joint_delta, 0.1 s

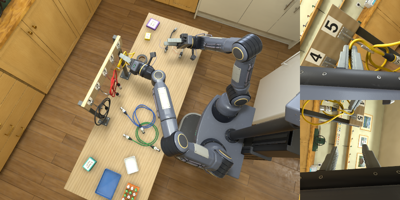R joints -22 23 -62 116 -60 -86 108, 531 -294 349, 86 46 21, -33 20 92, 50. L joints -13 53 40 70 44 -42 33, 711 -105 392, 96 -25 -7, -18 -45 -87, 5. Torso joints 478. Base. Camera 403 282 1222, 11 -26 -96, -93 -37 -1

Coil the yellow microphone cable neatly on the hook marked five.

R498498499499499502501500 L508509503512478492500495 T499
